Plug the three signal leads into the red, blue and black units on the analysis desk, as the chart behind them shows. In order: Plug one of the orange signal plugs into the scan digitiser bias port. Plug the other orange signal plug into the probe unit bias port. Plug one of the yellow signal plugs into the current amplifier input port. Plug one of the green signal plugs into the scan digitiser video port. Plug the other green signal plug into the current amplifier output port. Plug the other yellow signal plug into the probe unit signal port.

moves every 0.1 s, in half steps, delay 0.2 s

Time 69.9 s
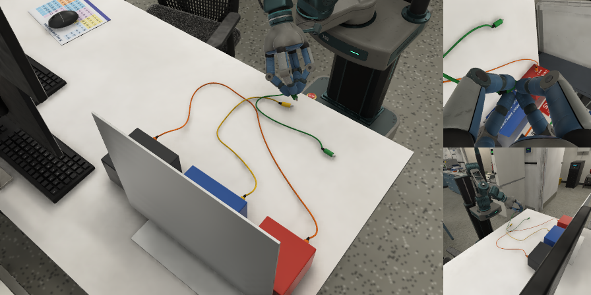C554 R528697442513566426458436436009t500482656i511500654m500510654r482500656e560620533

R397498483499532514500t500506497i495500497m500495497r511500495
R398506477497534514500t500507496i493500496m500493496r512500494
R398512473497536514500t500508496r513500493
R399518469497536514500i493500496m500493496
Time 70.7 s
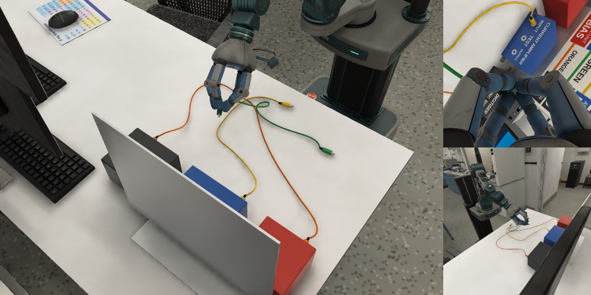C554 R486700432468562428447425460009t500483656i510500654m500510654r483500656e552621520

R413526446499530512500
R425522432499522510500
R436518417499514506500
R447516408500506504500
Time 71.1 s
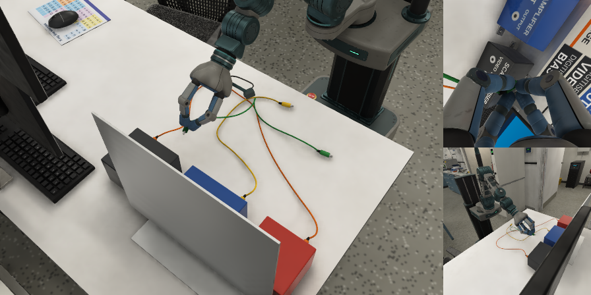C554 R466706422448557436446420473009t500483656i510500654m500510654r483500656e544626506

R460514405
R472518421
R482522446
R494524479
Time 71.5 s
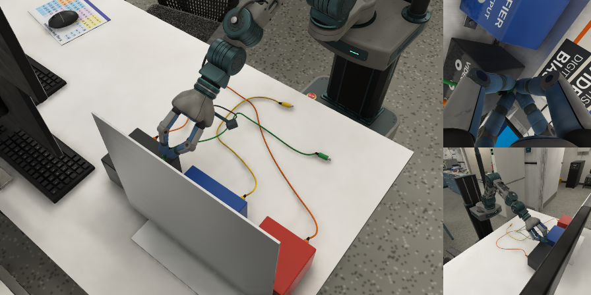C554 R455709403444556438447419475009t500483656i510500654m500510654r483500656e536636490

R506524503
R507516509t500506498i495500498m500495498r510500495
Rt500503499i499500500m500499500r506500497
Rt500502500i501500501m500501501r504500499
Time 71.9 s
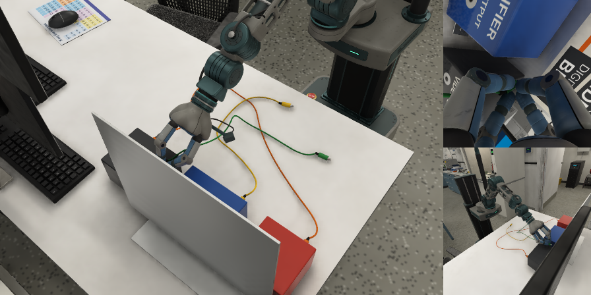C554 R454714400444555438447419475009t500482656i510500654m500510654r483500656e534642485

Rt500502499r505500498
Rr505500498
hold
Rt500502499i501500500m500501500r504500498
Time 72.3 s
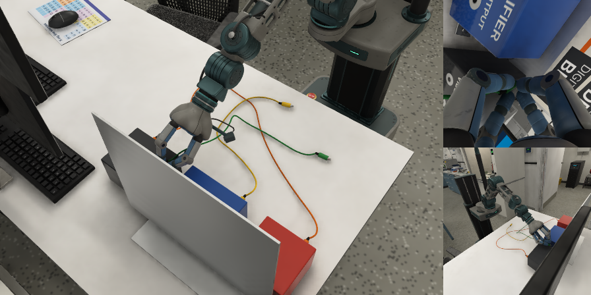C554 R454714400444555438447419475011t500482657i512500655m500512655r481500657e534642485

Rt500499500i505500501m500505501r501500499
Rt500497501i508500502m500509502r498500500
Rt500497501i508500502r497500500
Rr497500501
Rt500498501m500503501
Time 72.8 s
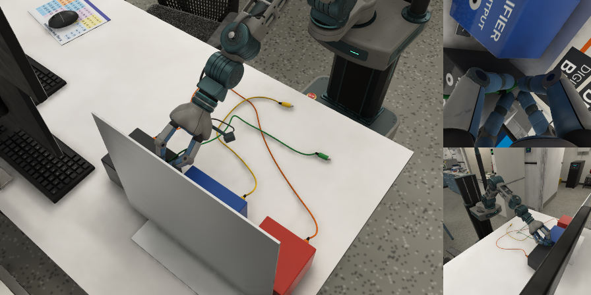C554 R454714400444555438447419475016t500480657i516500656m500516656r480500657e534642485

R500502502t500499500
R500504502
R499506506r501500500
R501506508
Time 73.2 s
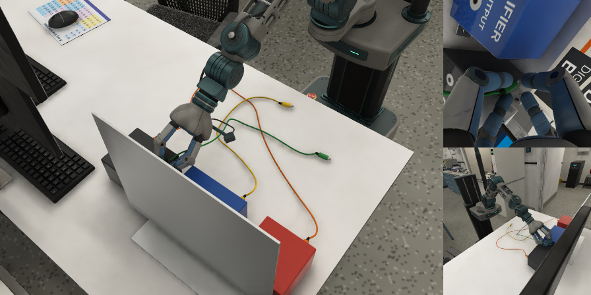C554 R454714400444555438447419475024t500478658i521500657m500521657r477500658e534642485

hold
Rt500501500
hold
hold
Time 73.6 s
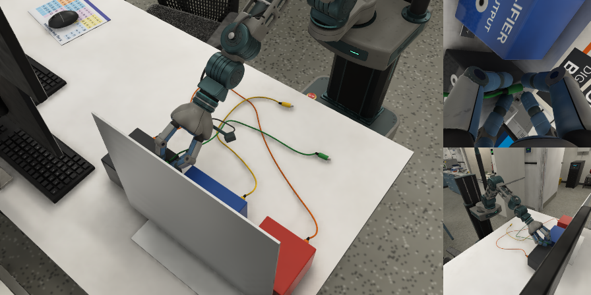C554 R455715401444555438447419475025t500478657i521500657m500521658r478500658e533641486

R501502506496512502500
R503502508492520503500
R503502506494516503500r499500500
R500500504
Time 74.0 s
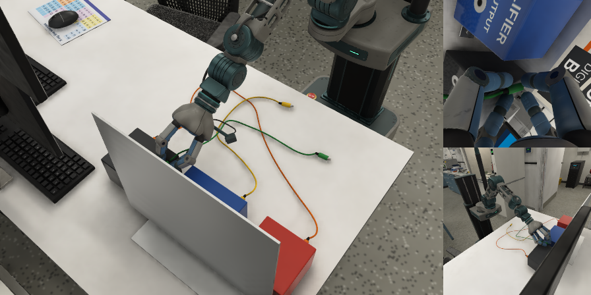C554 R455715401439553441446418482024t500478658i521500657m500521658r479500658e536641484

hold
hold
hold
Rt500505500i496500500m500495500r504500500
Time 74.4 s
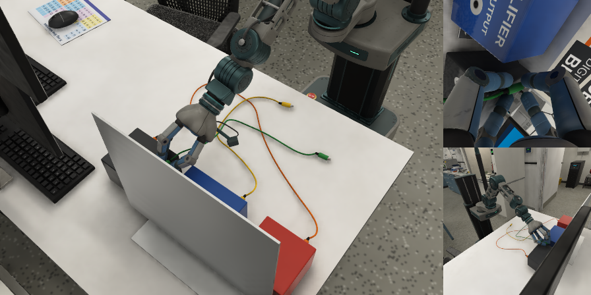C554 R455715402437552442446417484024t500478658i521500657m500521658r479500657e537641483

hold
Rt500506500i496500500m500495500r505500500
Rt500501499i495500500m500495500r499500500
Rm500495500
Ri495500500m500495499
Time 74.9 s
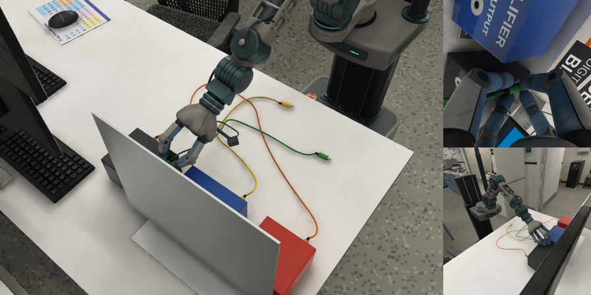C554 R455715402437552442446417484018t500480659i517500657m500517658r481500658e537641483

Ri495500500m500494500
R498500502i495500500m500494500
Ri495500500
Ri494500499m500499499
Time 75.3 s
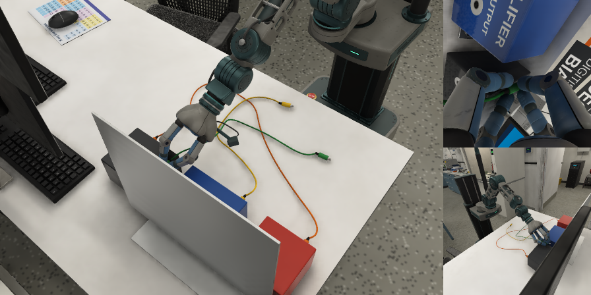C554 R455715402437552442446417484014t500479658i513500658m500512658r480500657e537641483

Rt500502499i497500499m500497498r501500500
Rt500510495i486500492m500485491r513500494
Rt500518490i476500483m500473483r524500486
Rt500523487i468500476m500466476r531500480
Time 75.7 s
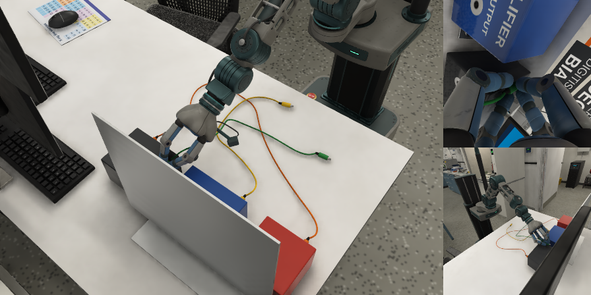C554 R455715402437552442446417484012t500479658i511500659m500511658r480500657e537641483

Rt500521488r529500481
Rr528500482
Rt500520489
hold
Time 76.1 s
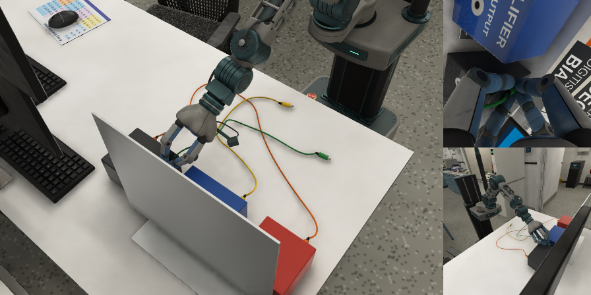C554 R455715402437552442446417484007t500482656i509500657m500508657r484500656e537641483

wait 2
R498496502500498500500
R498492502502494498500
R499484506504490498500
R508478523503490494500
R515478544501492490500
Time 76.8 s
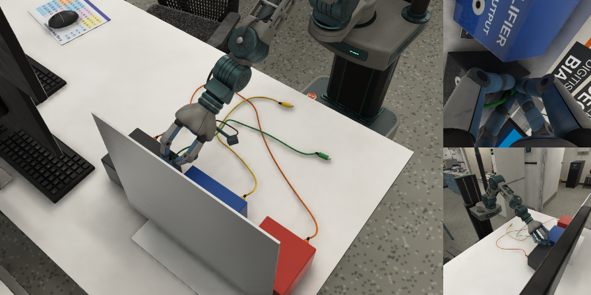C554 R455715402439553441446418482007t500482656i509500657m500508657r484500656e536641484

R527486567496498485500
R538496578490504481500
R536508574486508476500
R530518561485512472500
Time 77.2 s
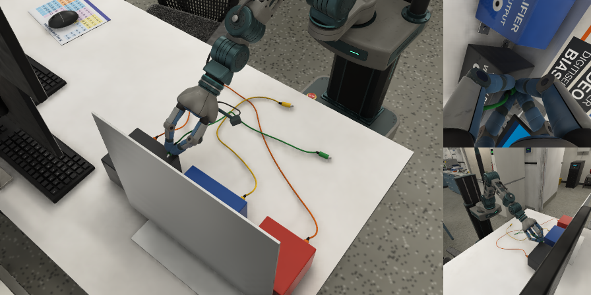C554 R461712415446557438438423483007t500482656i509500657m500508657r484500656e538632496

R523528547485514470500
R518534534483514472500
R514548524480514478500t500518490i473500480m500471479r525500484
R506562515477516486500t500519490i471500479m500470478r527500483
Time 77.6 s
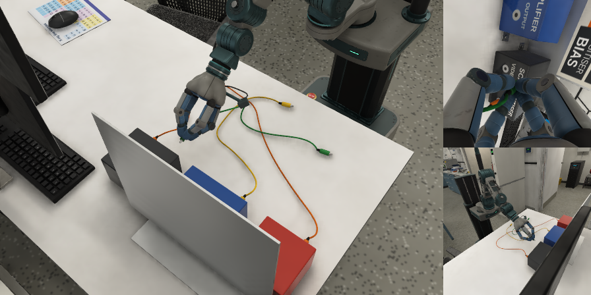C554 R466716425451560437425434496007t500482656i509500657m500508657r484500656e538629502

R496562498480516496500t500517491i474500482m500472481r524500486
R486554482485512504500t500515492i477500484m500475483r521500487
R482532476491508507500
R482512478t500517491i474500482m500472481r524500485
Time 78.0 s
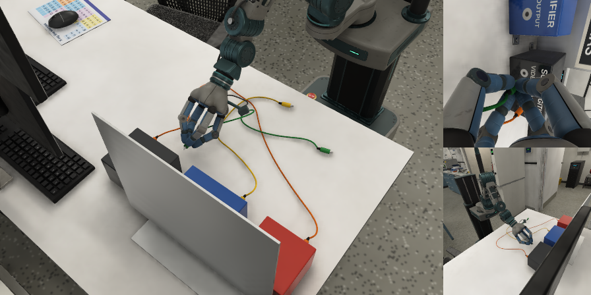C554 R465729426448554434421441515007t500482656i509500657m500508657r483500656e530636497

R489500487t500519489i471500479m500470478r527500483
R495498493t500518490i472500480m500471479r526500484
Rt500514493i478500486m500477485r520500489
hold
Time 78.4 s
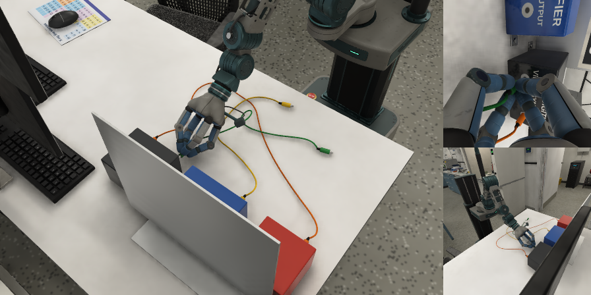C554 R463731423445551434422439517007t500482656i509500657m500508657r483500656e529639494

hold
R498500498498502502500
R496498496496504504500
R497498494494504503500
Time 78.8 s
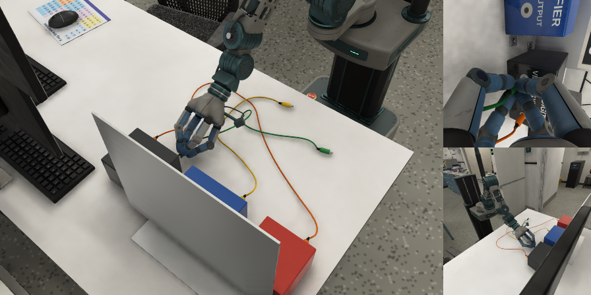C554 R463731422445551434423439518007t500482657i509500657m500508657r483500656e529639494

R497500494496502504500
R493500493
R491500491
R493500489
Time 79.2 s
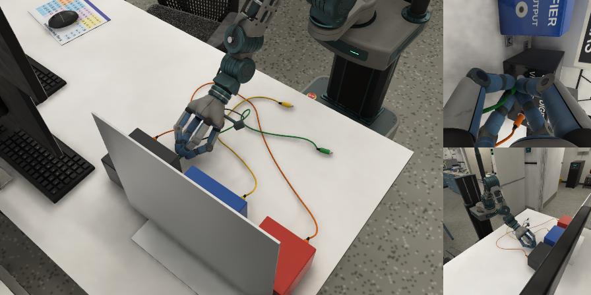C554 R461730421443548433424438521007t500482657i509500657m500508657r483500656e529640492

R493500489
R493500491
R491498489t500516491i475500483m500474482r523500486
R489500487t500518490i472500480m500471479r526500484
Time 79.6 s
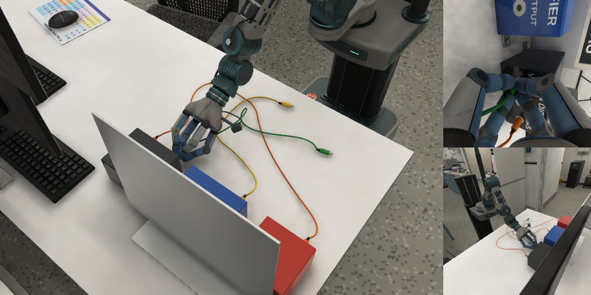C554 R460731419443548434424438521007t500482657i509500657m500508657r483500656e528641492

R490500485t500520488i470500477m500468476r529500481
R488500483t500520489
R488498483m500469477
R491500487i470500478
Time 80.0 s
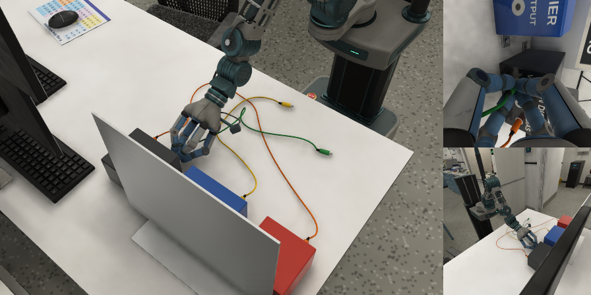C554 R459731419443548434424438521007t500482656i509500657m500508657r483500656e528642491

hold
R497498494
R502498498
R502498498
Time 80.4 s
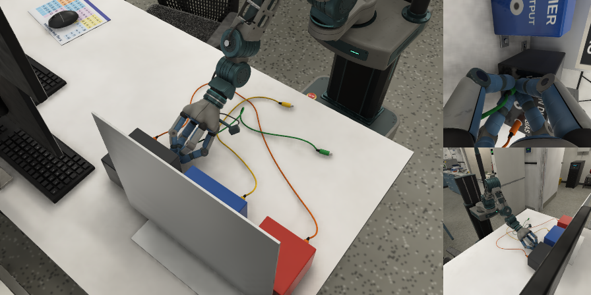C554 R459731418443548434424438521007t500482656i509500657m500508657r483500656e528642491

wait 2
R500500498t500518490i473500481m500472480r526500484
R500500500t500509495i488500490m500488490r514500492
Rt500499500i506500499m500507499r500500499
Rt500496501i513500500m500514500r495500501
Rt500496501r495500501
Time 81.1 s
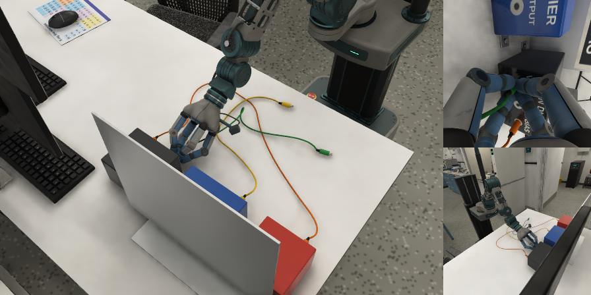C554 R459731418443548433424438521007t500482656i509500657m500508657r483500656e528642491

R504500502t500497501r496500501
R513496513i506500502r497500501
R523490527i504500502m500504501r499500500
R532470542t500501500i501500501m500501501r501500500
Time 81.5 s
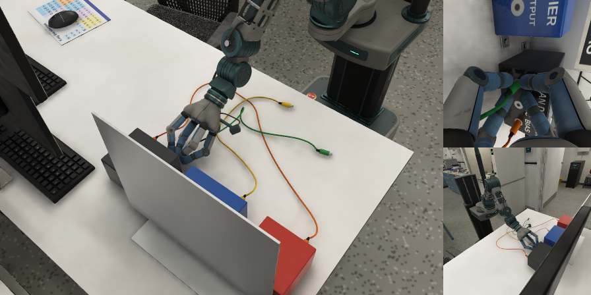C554 R460731419443548433424438521024t500478657i520500656m500521657r478500657e528641492

R539450546500498500500r501500500
R552446544504488500500
R563454533508474501500
R562470519510466501500
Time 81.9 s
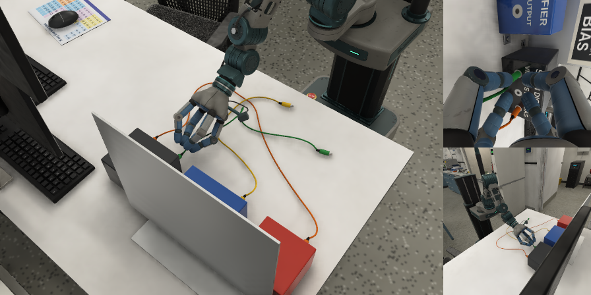C554 R466725426443547433424438521026t500478658i523500658m500523658r478500657e533635497

R557486508510462501500
R552498500510460501500
R549502495510460503500
R549504495510460503500
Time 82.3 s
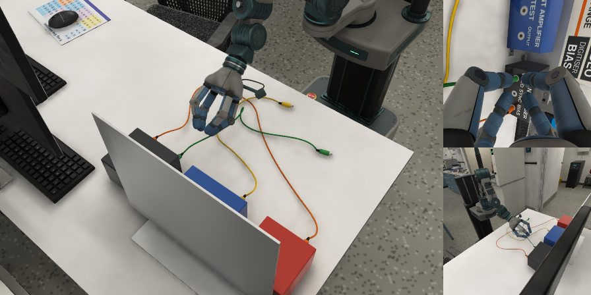C554 R480718431460552425423436497025t500478658i522500658m500522658r478500657e536627510

R549504493510460501500
R549504495510460501500
R549504495512460501500
R549504495512460501500
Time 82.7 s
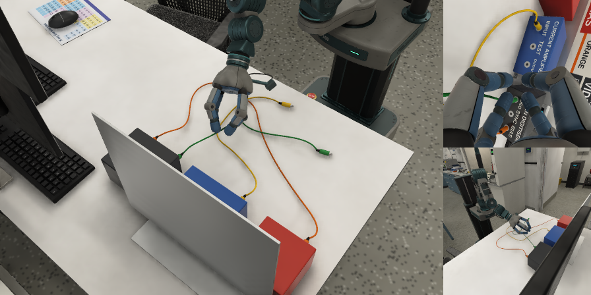C554 R491719430481557420429436471025t500478658i522500658m500522658r478500657e533627514

R549504493510460501500
R549504493510460501500
R547504493510462503500
R547504493510462503500
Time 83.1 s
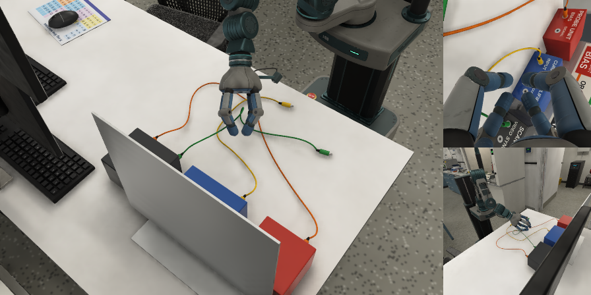C554 R502720429503563423442438447025t500478658i522500658m500522658r478500657e531628514

R549504493510462501500
R549502493512462501500
R549502493512462501500
R549504493510462503500
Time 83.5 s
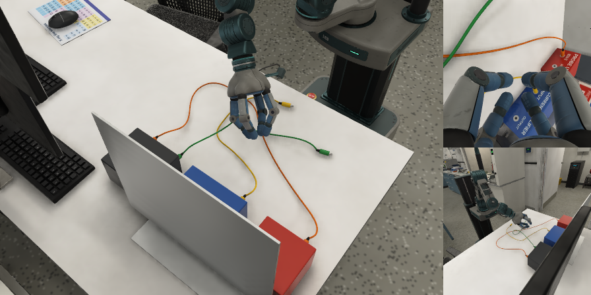C554 R513721428522569431460442429025t500478658i522500658m500522658r478500657e530630511

R549504491510462503500
R549504491510462501500
R551504491510462501500
R549504491510462501500
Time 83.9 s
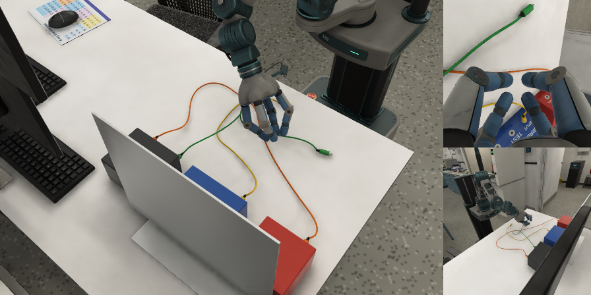C554 R524722427538575445484447417025t500478658i522500658m500522658r478500657e529632506

R549504491510462503500
R547504491510464503500
R543504493510466501500
R537504494508472501500
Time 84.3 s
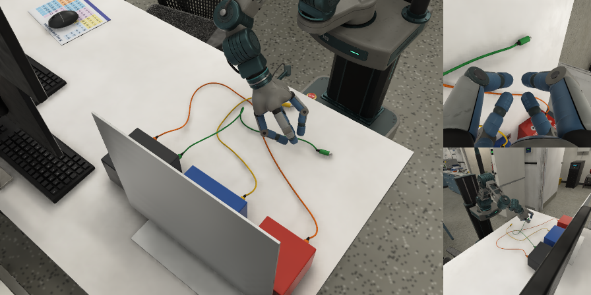C554 R535723426549579463509453412025t500478658i522500658m500522658r478500657e530636498

R527502495506480501500
R514500498
hold
R500500500500500500500
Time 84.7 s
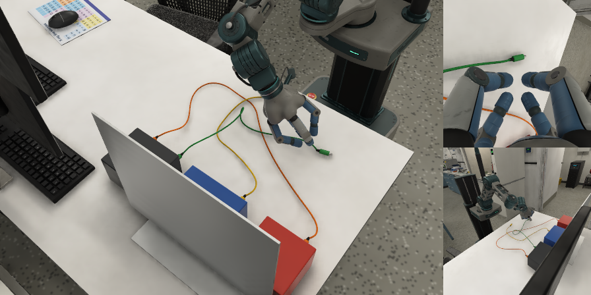C554 R542723425554581476524458413025t500478658i522500658m500522658r478500657e530639492

hold
R502500500
hold
hold
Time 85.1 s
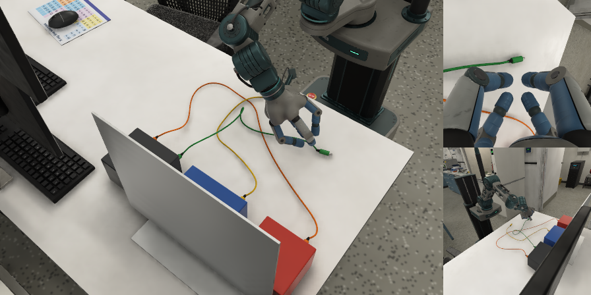C554 R542723425554581477525458413025t500478658i522500658m500522658r478500657e531639492

R514510501497500492500
R530522501492500481500
R542530500489500475500
R546534501487500472500
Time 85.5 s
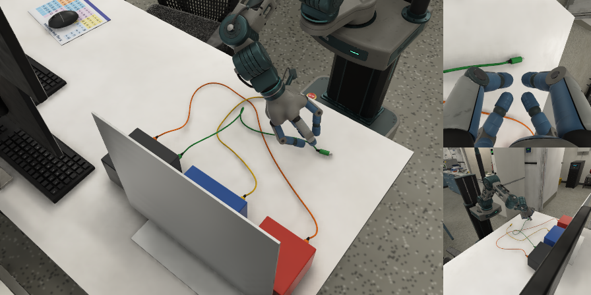C554 R545725425557578476523456413025t500478658i522500658m500522658r478500657e529641491

R542540502489500475500
R532544501492500481500
R518540502495500489500
R506530501
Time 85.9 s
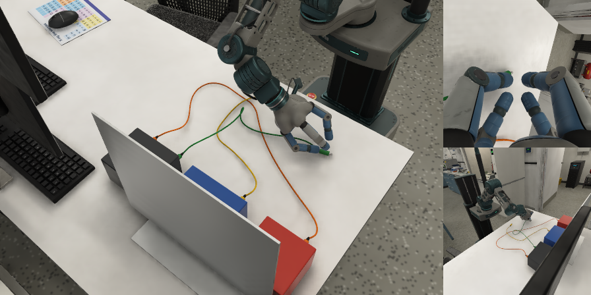C554 R553731425570566471516447417025t500478658i522500658m500522658r478500657e525646489

R500516502
Rt500499500
R500506500
Rr498500501
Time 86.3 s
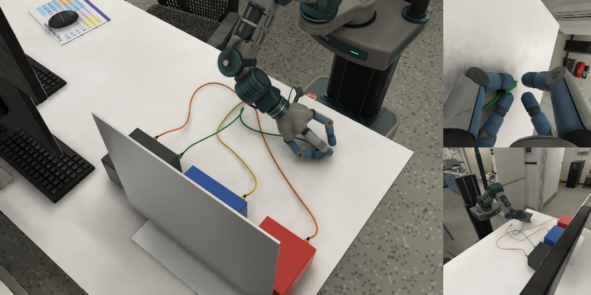C554 R556737425573561469513444418024t500480657i522500658m500522658r479500657e523651487

Rt500497501
Ri498500500m500498500r497500501
R500504500t500498501i495500500m500494500r498500501
Ri495500500
Ri497500500m500497500
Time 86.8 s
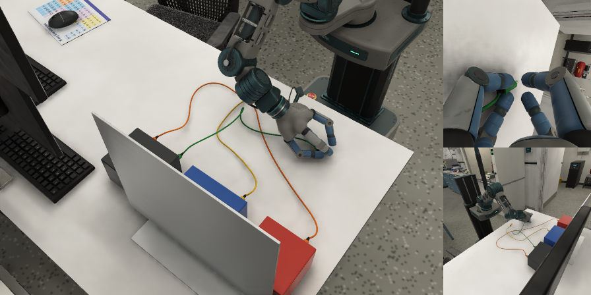C554 R556737425573562469513444418022t500480657i521500658m500521658r479500657e523650487

Rt500502499i495500497m500495497r504500498
Rt500506497i491500494m500491494r510500495
Rt500508496i487500492m500487492r514500493
Ri490500495r512500495
Rm500494497r512500495
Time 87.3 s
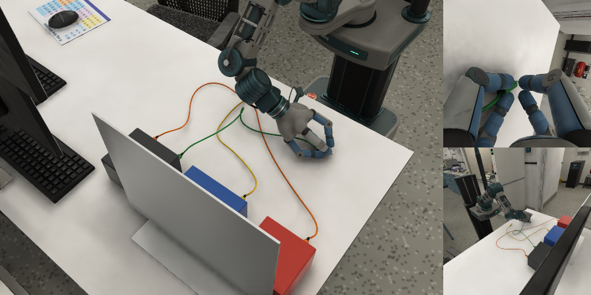C554 R556737425573562469513444418014t500481656i515500655m500514656r481500656e523651487

Rt500504499i499500500m500499500r507500498
Rt500501500i503500501m500503501r503500499
hold
Rt500502499i501500500m500500499r505500498
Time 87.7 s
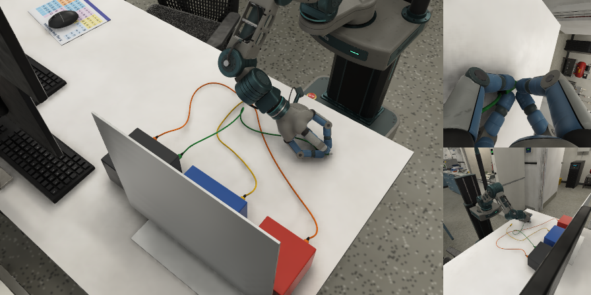C554 R556737425573562470513444418010t500482655i511500653m500511653r482500656e523651487

Rt500504499i497500499m500497499r507500497
Rt500505498i495500498m500496498r508500496
Ri494500497m500495498r510500495
Rt500506497i494500497m500494497r511500494
R500500500t500507497i494500497m500494497r512500494
R500496500
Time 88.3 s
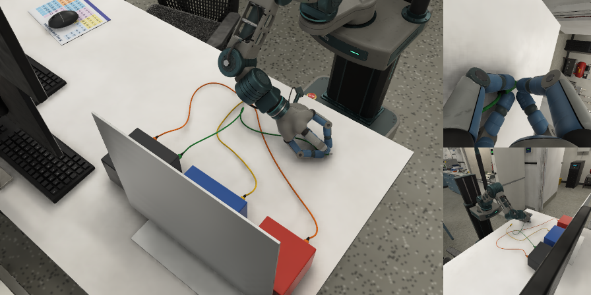C554 R555737425572562470513444418010t500482656i511500653m500511653r482500656e523651487

R500490500t500503498i499500499m500499499r507500497
R500482500t500502499i502500501m500502501r503500499
R500476500
R500470500m500501501
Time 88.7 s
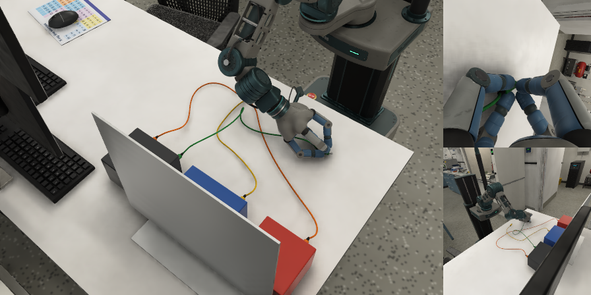C554 R555736425572562470513444418010t500482656i511500653m500511653r482500656e524649487

R500474500
R500486500500500498500
hold
hold
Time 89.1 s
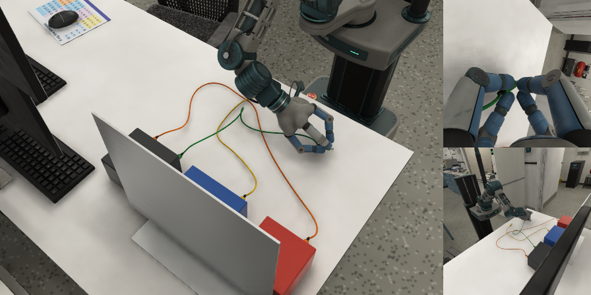C554 R555731425572562470513444418012t500481656i513500654m500512654r481500656e525647489

hold
R484488502498510504500
R467474505497522508500
R455462509497530510500
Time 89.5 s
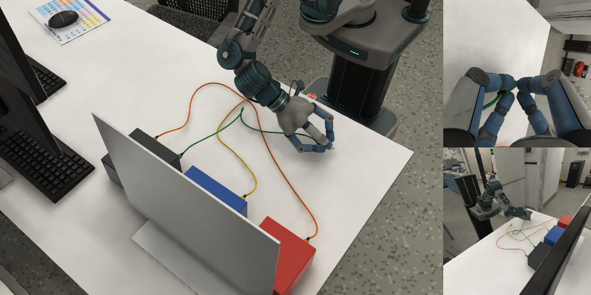C554 R555731425573561470513444418012t500481656i513500654m500513654r481500656e524647488

R449458509497534510500
R445456506495538512500i499500500m500499500r505500498
R443454508495538512500t500504499i497500499m500497499r507500497
R445456508497538512500t500503499i499500500m500499500r505500498
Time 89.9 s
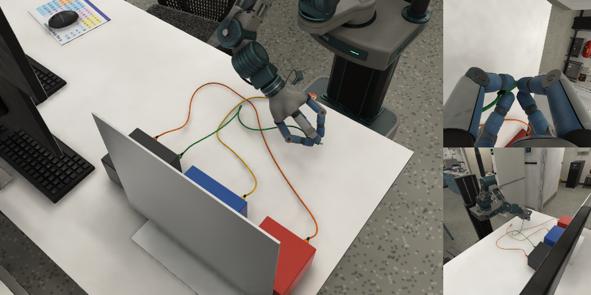C554 R545723426559565452497442418012t500481656i513500654m500513654r481500656e529635502

R443460506497538512500
R441462506497538512500t500504498i498500499m500498499r507500497
R437466505497536512500t500503499i499500500m500499500r506500498
R433472503495536512500r505500498
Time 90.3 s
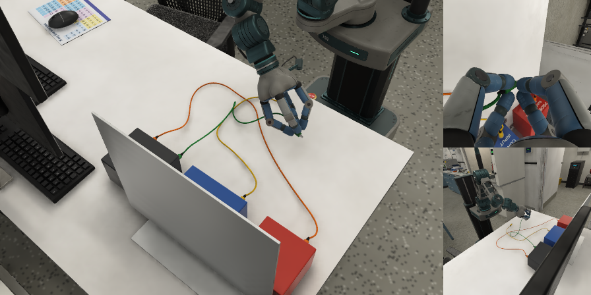C554 R532714427537567436480439424012t500481656i512500655m500512655r481500656e536626513

R430478501495538512500
R426482498497538512500
R422488498497538512500t500504498i498500499m500498499r507500497
R418494497495538512500t500506498i496500498m500496498r509500496
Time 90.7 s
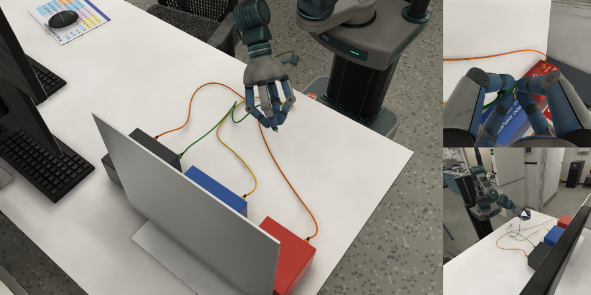C554 R517708427513567427465434433012t500481657i512500655m500512655r481500657e542623518

R414498497495538513500t500506497i495500497m500495497r510500495
R412498495497538514500t500507497i493500497m500493497r511500495
R412500495497538512500t500508496i492500496m500492496r513500494
R414500493495538512500i492500496m500492496
